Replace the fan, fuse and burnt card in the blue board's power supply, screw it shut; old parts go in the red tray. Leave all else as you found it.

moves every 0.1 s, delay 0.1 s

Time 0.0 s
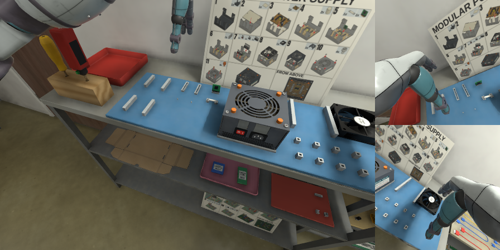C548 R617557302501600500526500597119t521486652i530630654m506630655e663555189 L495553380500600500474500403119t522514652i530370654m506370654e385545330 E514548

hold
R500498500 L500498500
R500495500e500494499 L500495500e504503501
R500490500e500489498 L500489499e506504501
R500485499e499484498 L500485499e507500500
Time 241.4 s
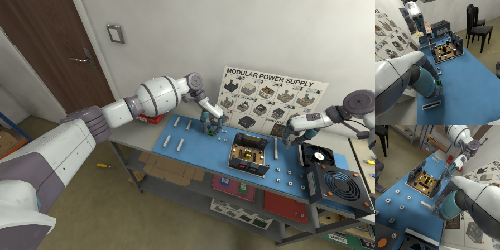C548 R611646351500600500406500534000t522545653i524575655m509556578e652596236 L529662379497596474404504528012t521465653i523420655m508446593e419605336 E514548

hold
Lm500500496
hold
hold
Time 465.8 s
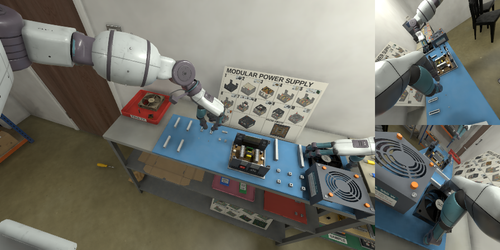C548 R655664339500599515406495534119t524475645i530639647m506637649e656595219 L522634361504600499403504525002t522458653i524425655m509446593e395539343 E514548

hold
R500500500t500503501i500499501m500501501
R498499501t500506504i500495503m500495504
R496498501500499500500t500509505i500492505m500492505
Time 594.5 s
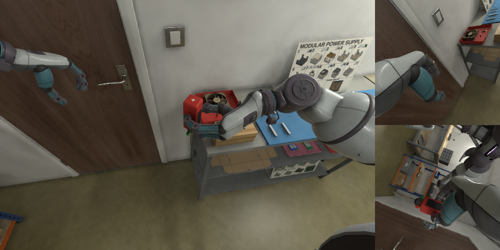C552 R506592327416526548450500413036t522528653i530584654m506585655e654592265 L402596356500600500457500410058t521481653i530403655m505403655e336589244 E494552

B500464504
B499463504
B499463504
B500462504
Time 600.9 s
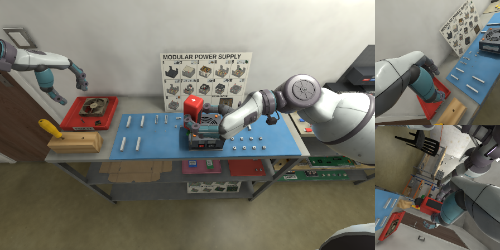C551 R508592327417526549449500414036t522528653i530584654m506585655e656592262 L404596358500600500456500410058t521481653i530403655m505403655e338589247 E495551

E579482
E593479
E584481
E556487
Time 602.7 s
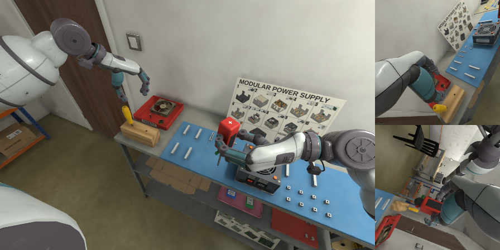C546 R527595325440526576421500438036t522528653i530584654m506584655e647608220 L445599382500600500417500444058t521481653i530403655m505403655e342573294 E520546

R467501520500497500500 L462501494500505500500e502541480
R456502525500496500500 L451504493499505500500e505548478
R451500528500496500500 L447508493499506500500
R452501528500496500500 L450514492499508501500
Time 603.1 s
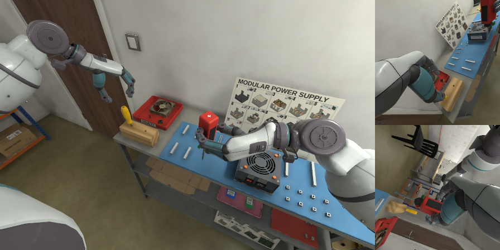C546 R511596334436526573425500434036t522528653i530584654m506584655e637614240 L428599379501600501413501450058t521481653i530403655m505403655e342589284 E520546

R455503529500496500500e467508551 L456522490499509501500
R457504529500496500500e467505548 L461526490499509501500
R457504531500497500500e465504546 L466528492499509501500
R457506533500497500500e462505543 L471528493499508501500
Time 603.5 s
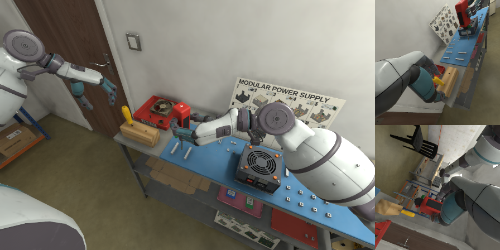C546 R495597345433526569428500430036t522528653i530584654m506584655e627617256 L412606377501600501408501460058t521481653i530403655m505403655e343598277 E520546

R458507534500496500500e461504541 L478523495500506501500
R459507535500496500500e460502538 L485515497500504501500
R460508536500497500500e458501535 L493508498
R462508537501497500500e457499533
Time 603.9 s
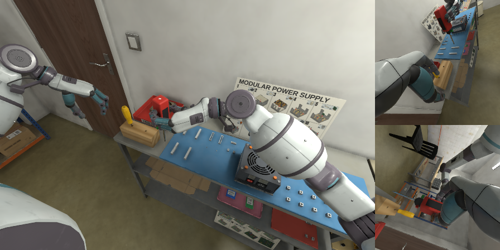C546 R475601361428526565433500426036t522528653i530584654m506584655e606618277 L402616374500600500405501469058t521481653i530403655m505403655e344603272 E520546

R462509537500497500500e457499531
R462509536500498500500e457498530
R465508534500498500500e459496526
R470507530500498500500e464494522
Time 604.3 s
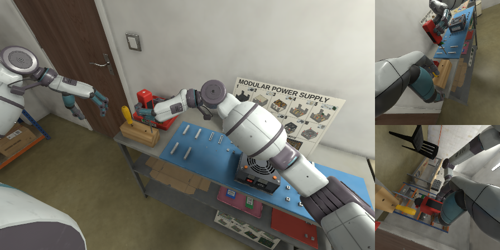C546 R459604376425526561437500423036t522528653i530584654m506584655e588617289 L402616374500600500405500469058t521481653i530403655m505403655e344603272 E520546

R478505522
R485504515500500500500
R494501508
hold
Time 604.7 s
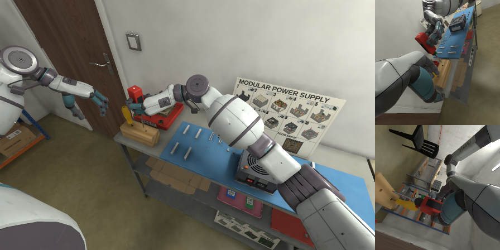C546 R451607384424526559438500421036t522528653i530584654m506584655e579616294 L402616374500600500405500469058t521481653i530403655m505403655e344603272 E520546

R501499500
hold
hold
R501507501501500498500
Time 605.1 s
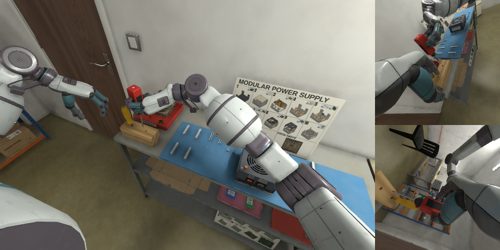C546 R450607385424526560438500422036t522528653i530584654m506584655e579616294 L402616374500600500405500469058t521481653i530403655m505403655e344603272 E520546

R502514502501500497500
R502517502501500498500
R501515501
R500508500
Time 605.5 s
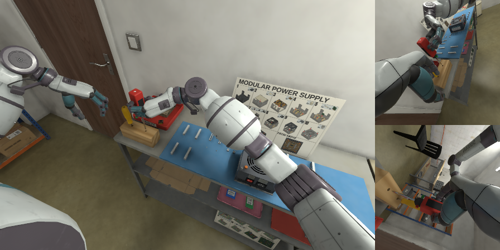C546 R451613385425527560438502421036t522528653i530584654m506584655e579618293 L402616374500600500405500469058t521481653i530403655m505403655e344603272 E520546

R500502499
hold
hold
hold
R500504500
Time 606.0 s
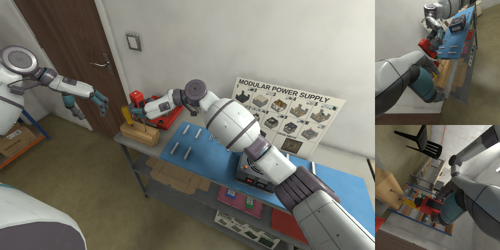C546 R451614385425527560438502421036t522528653i530584654m506584655e579618293 L402616374500600500405500469058t521481653i530403655m505403655e344603272 E520546

R499509499
R499513499
R500515500e500504497
R500519500
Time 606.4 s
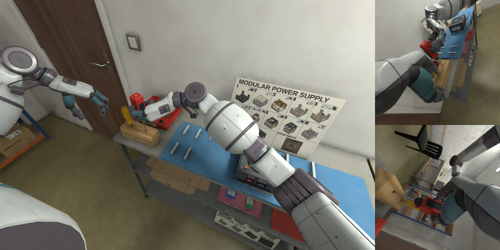C546 R451618385425527560438502421036t522528653i530584654m506584655e578620292 L402616374500600500405500469058t521481653i530403655m505403655e344603272 E520546

R501522500
R500521499
R500518500
R500510500
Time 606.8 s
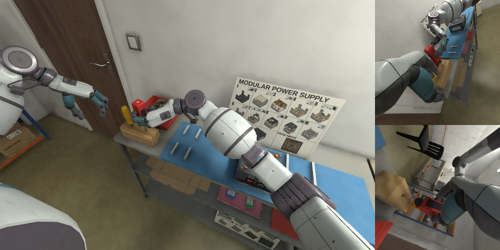C546 R451627385425527560438502421036t522528653i530584654m506584655e576624289 L402616374500600500405500469058t521481653i530403655m505403655e344603272 E520546

hold
R500499499
hold
hold
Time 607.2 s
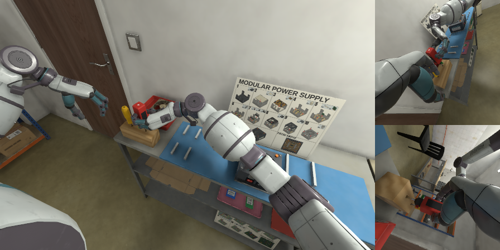C546 R451629385425527560438502421036t522528653i530584654m506584655e576624289 L402616374500600500405500469058t521481653i530403655m505403655e344603272 E520546

hold
R500500500
R500502500
R500504500
R500504500
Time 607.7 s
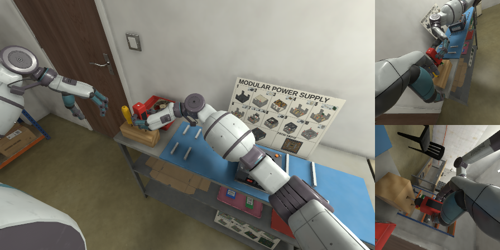C546 R451630385425527560438502421036t522528653i530584654m506584655e576625289 L402616374500600500405500469058t521481653i530403655m505403655e344603272 E520546

R501504500
R501504500
R500505500
R500499500
